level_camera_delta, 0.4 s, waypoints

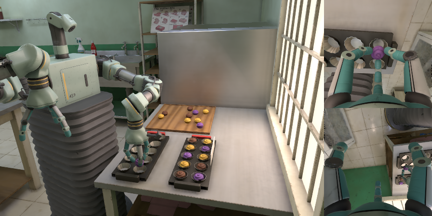R -399 345 756, 0 100 0, 81 0 59, 142, tips 0 -82 147, 71 41 147, -71 41 147. L -123 552 874, 0 100 0, 29 0 -96, 31, tips 0 25 146, 20 -11 146, -20 -11 146. Base. Camera 623, -2 35 94, 100 5 0

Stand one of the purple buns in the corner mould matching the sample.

R500500500500500500500 L501499502500500500485t500498499i496502499m504502499 B500500500
